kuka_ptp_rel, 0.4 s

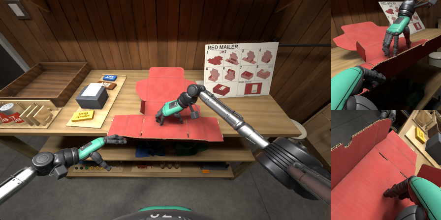R joints 44 20 -48 75 70 -72 -59, 498 -25 879, 6 -3 -100, -1 100 -3, 96, tips 15 -12 123, 21 94 128, 4 106 125, -12 107 122, -28 104 102. L joints -30 54 0 113 114 -34 -47, 332 204 876, 0 -60 -80, -85 42 -32, 96, tips 15 12 123, 22 -106 124, 4 -106 125, -13 -107 122, -27 -101 104. Torso joints 345. Base. Head 0 45. Camera 96 1 1402, 68 0 -73, 0 -100 0

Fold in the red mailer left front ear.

R: PTP_REL {A1 0.04, A2 -0.04, A3 -0.04, A4 0.01, A5 -0.05, A6 -0.01, A7 0.08}
R: GRIP(95.9)
R: SET_index({index_x -0.2, index_y 8.6, index_z -2.3})
R: SET_middle({middle_x 1.1, middle_y -0.4, middle_z 0.6})
L: PTP_REL {A1 20.03, A2 7.62, A3 -14.63, A4 -1.17, A5 -11.62, A6 -0.14, A7 18.52}
